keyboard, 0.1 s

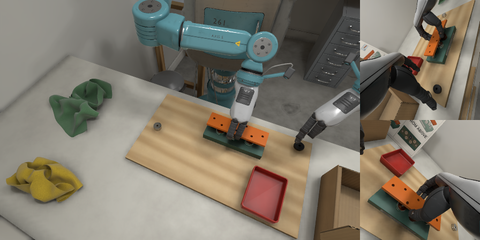R 142 512 318, 0 100 0, -44 0 -90, 40, tips 15 19 124, 21 73 126, 4 74 125. L 328 486 285, 0 100 0, 87 0 49, 59, tips 15 4 124, 15 -96 126, 6 -44 74. Base. Camera 592, -4 83 56, 100 5 0

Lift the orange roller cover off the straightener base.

R> a9 r9 w4 x15 L> x12 thumb 1 -2 0 index 0 4 0
